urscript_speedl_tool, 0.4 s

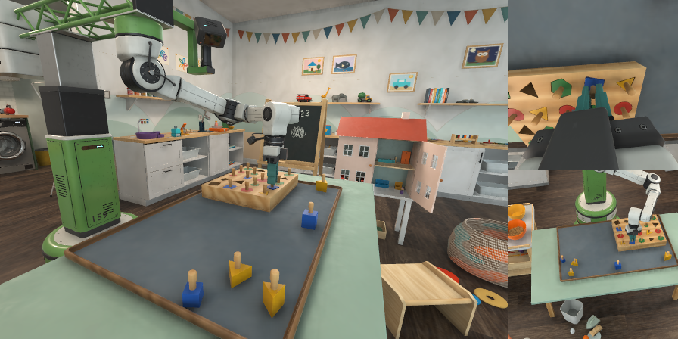R 70 226 764, 0 100 0, -32 0 -95, 12. Base. Camera 1050, 1 24 97, 100 -3 0

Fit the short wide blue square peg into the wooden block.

speedl(in_tool([0.000, 0.000, 0.009, 0.00, -0.01, 0.00]), a=5)
rq_move(254)
set_base([0.000, 0.000, 0.000])
